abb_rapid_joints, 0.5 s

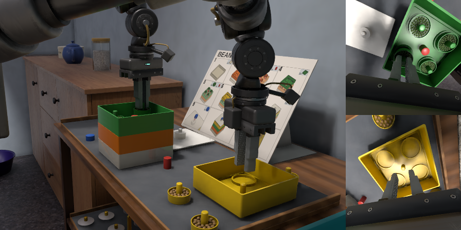R joints 113 39 -122 98 -70 15 -26, 541 -337 82, 0 0 -100, -13 -99 0, 25. L joints 116 0 -108 99 -68 23 -66, 470 5 143, 0 0 -100, -97 -26 0, 10. Torso joints 643. Camera 99 -833 341, 47 85 -24, 88 -48 1
T_ROB_R: MoveAbsJ [112.9,39.4,-122.5,98.2,-70.2,14.9,-25.9], vmax, fine, tool0;
T_ROB_R: g_MoveTo 25.5;
T_ROB_L: MoveAbsJ [116.4,0.4,-107.7,99.3,-68.3,23.4,-65.9], vmax, fine, tool0;
T_ROB_L: g_MoveTo 10.5;
Set_torso [643.3];

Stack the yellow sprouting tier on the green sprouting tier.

T_ROB_R: MoveAbsJ [109.6,39.5,-122.8,97.7,-68.0,12.2,-26.0], vmax, fine, tool0;
T_ROB_L: MoveAbsJ [115.5,0.4,-108.2,99.5,-67.9,22.3,-65.8], vmax, fine, tool0;
T_ROB_L: g_MoveTo 0.5;
